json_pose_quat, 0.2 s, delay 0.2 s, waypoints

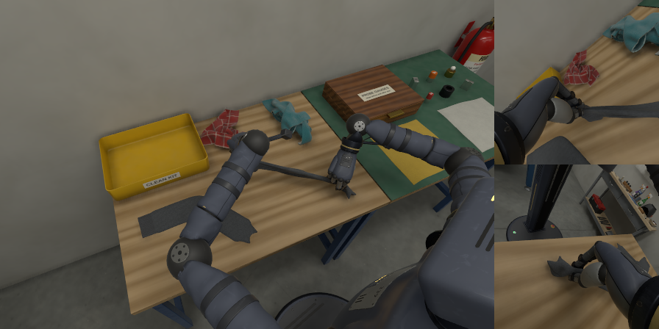R 404 -272 39, -1 1 -100, -52 86 2, 0, tips 15 35 126, 23 50 125, 8 50 127, -10 43 56, -22 42 51. L 633 -38 140, 2 -1 -100, -97 23 -2, 0, tips 14 -37 125, 23 -48 125, 5 -41 123, -10 -43 56, -22 -42 51. Base. Camera 163 277 875, 49 -33 -81, -58 -82 -1
{"right": {"position": [0.404, -0.272, 0.039], "rotation": [0.003, 0.269, -0.963, -0.009], "gripper": 0.000, "thumb": [0.015, 0.035, 0.126], "index": [0.023, 0.050, 0.125], "middle": [0.008, 0.050, 0.127], "ring": [-0.010, 0.043, 0.056], "little": [-0.022, 0.042, 0.051]}, "left": {"position": [0.633, -0.038, 0.140], "rotation": [0.005, -0.619, 0.785, -0.009], "gripper": 0.000, "thumb": [0.014, -0.037, 0.125], "index": [0.023, -0.048, 0.125], "middle": [0.005, -0.041, 0.123], "ring": [-0.010, -0.043, 0.056], "little": [-0.022, -0.042, 0.051]}, "base": [0.000, 0.000, 0.000]}

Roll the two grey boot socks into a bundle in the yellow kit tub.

{"right": {"position": [0.402, -0.276, 0.049], "rotation": [0.003, 0.268, -0.963, -0.008], "thumb": [0.018, 0.063, 0.116], "index": [0.021, 0.039, 0.121], "middle": [0.005, 0.037, 0.120], "little": [-0.021, 0.041, 0.051]}, "left": {"position": [0.626, -0.043, 0.140], "rotation": [0.007, -0.615, 0.789, -0.006], "thumb": [0.017, -0.062, 0.116], "index": [0.020, -0.038, 0.121], "middle": [0.005, -0.037, 0.120], "ring": [-0.011, -0.042, 0.056]}, "base": [0.000, 0.000, -0.001]}
